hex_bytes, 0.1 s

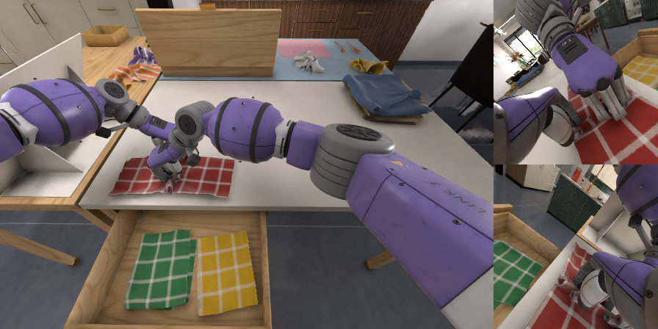R -209 438 312, -1 100 1, -100 -1 -1, 2, tips 15 42 122, 20 59 124, 4 60 124, -12 57 122. L -216 437 400, 5 100 0, -100 5 -1, 3, tips 16 -40 123, 21 -57 125, 4 -60 125, -12 -54 122. Base. Head 0 50. Camera 1252, 0 77 64, 100 0 0

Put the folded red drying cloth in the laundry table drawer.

800800800800800800FFF80080080080080080080080080080080080080C7F37F2800800800FFF8027F3802800800800800800800800800800800800800800800
